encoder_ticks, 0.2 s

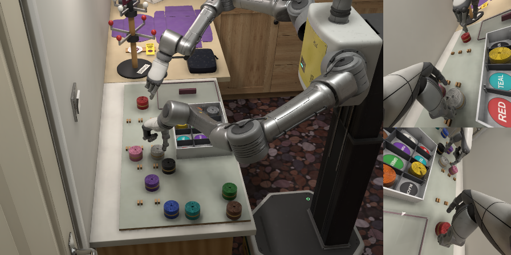R joints 63 65 -78 106 63 -45 -5, 677 -275 108, 18 -31 -93, 46 86 -20, 39, tips 12 12 134, 16 89 135, 7 47 80, -11 44 71. L joints 68 41 -85 97 49 -41 42, 686 35 77, 0 0 -100, -72 70 0, 40, tips 12 -12 134, 16 -89 135, 7 -47 80, -11 -44 71. Torso joints 780. Base. Camera 698 1384 1217, -8 -78 -62, -99 10 0
2760,2782,1156,3255,2769,1536,1993,39,12,12,134,16,89,135,7,47,80,-11,44,71,2816,2516,1081,3147,2611,1587,2522,40,12,-12,134,16,-89,135,7,-47,80,-11,-44,71,780,0,0,2048

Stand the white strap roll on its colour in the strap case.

2678,2754,1209,3205,2548,1576,2173,39,13,13,134,16,89,135,7,47,80,-11,44,71,2817,2516,1081,3146,2612,1587,2522,40,12,-12,134,16,-89,135,7,-47,79,-11,-44,70,780,0,0,2048
